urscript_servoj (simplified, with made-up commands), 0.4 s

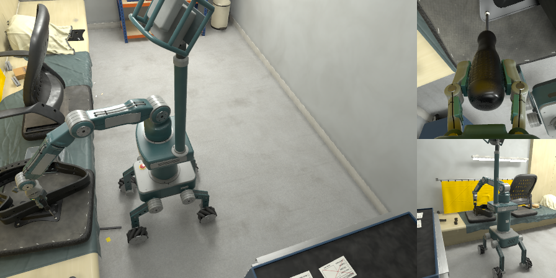R joints -14 72 60 -1 48 -142, 647 161 270, 0 -1 -100, -39 -92 1, 31. Base. Camera 192 1013 1569, -28 -59 -75, -94 33 9
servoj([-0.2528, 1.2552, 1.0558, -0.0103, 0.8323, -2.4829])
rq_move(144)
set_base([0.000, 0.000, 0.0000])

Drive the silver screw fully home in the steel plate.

servoj([-0.2512, 1.2511, 1.0608, -0.0070, 0.8283, -2.6791])
rq_move(255)
